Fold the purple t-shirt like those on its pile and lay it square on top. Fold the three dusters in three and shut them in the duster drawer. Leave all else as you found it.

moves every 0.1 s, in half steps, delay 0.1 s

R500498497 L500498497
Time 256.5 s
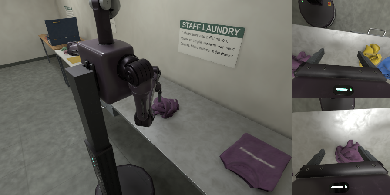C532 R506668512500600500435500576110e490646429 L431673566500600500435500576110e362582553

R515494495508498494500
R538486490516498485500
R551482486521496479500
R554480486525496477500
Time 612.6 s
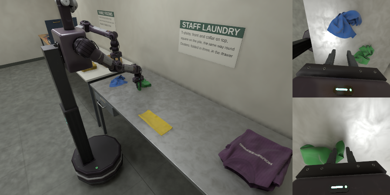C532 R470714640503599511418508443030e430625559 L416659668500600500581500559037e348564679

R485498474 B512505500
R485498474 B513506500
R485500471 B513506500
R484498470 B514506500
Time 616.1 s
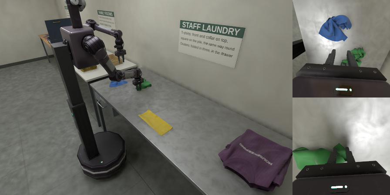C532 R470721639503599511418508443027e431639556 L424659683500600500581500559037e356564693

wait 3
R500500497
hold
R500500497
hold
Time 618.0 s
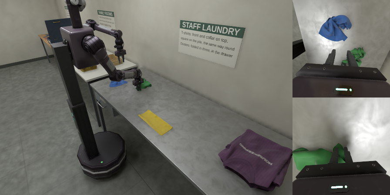C532 R470722639503599511418509443015e431639556 L424659683500600500581500559037e356564693

R500500497500500500497
hold
R500502497500500500497
hold
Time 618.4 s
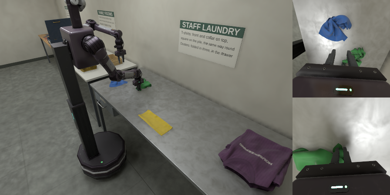C532 R470722639503599511418509443008e431639556 L424659683500600500581500559037e356564693

R500502497500500500497
hold
R497500497500500500497
hold
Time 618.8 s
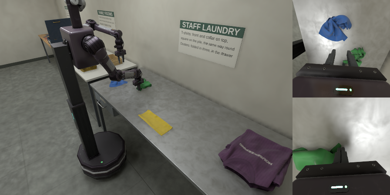C532 R470722639503599511418509443000e431639556 L424659683500600500581500559037e356564693

R498502496
hold
hold
R498500496
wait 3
R500502497
hold
R498500496
hold
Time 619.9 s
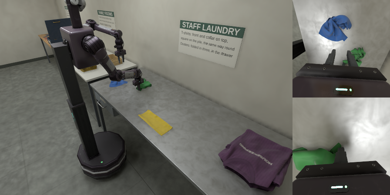C532 R470722639503599511418509443000e431639556 L424659683500600500581500559037e356564693

hold
hold
R498484496
R498472493500502500536
R501472496497502500500
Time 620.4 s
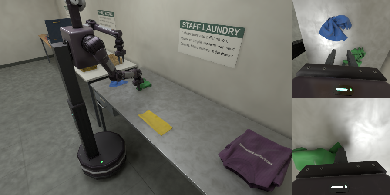C532 R470721639503599511418508443000e431639555 L424659683500600500581500559037e356564693

R503480500493500502500
R503484503492500503500
R506486502490500502500
R504486501490500502500
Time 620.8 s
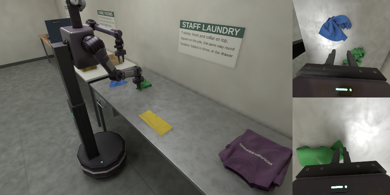C532 R470716639502600507418505444018e431639557 L424659683500600500581500559037e356564693

R504484501492500503500
hold
hold
hold
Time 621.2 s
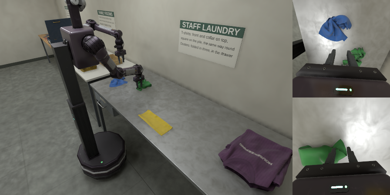C532 R471714640500600501418500443036e432636561 L424659683500600500581500559037e356564693

hold
R506504490512500508497
R514508481523500517500
R519510474529498522500
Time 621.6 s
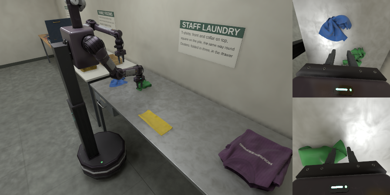C532 R472715638496600506418500443036e432637560 L424659683500600500581500559037e356564693

R517508477530500520500
R509508487522500514500
R498506499515500510497
R496504505513500509500
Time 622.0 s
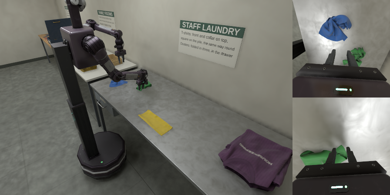C532 R475717635483595525418500443030e430639557 L424659683500600500581500559037e356564693

R495504506513500509497
R496504505512500508500
R495502503512500508497
R493502505508500507500
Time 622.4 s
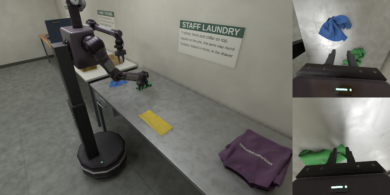C532 R474718637476591535418500443024e431638558 L424659683500600500581500559037e356564693

R491500508505500504497
R491500511
R488502511502500501497
R489500509503500503500
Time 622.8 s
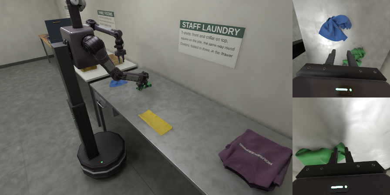C532 R472719639475589537418500443018e431638559 L424659683500600500581500559037e356564693

R491500508503500503497
R493500502
R496498499501500498497
hold
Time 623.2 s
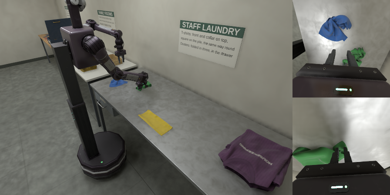C532 R471719641474589538418500443012e431637560 L424659683500600500581500559037e356564693

R500498497500500500497
hold
hold
hold
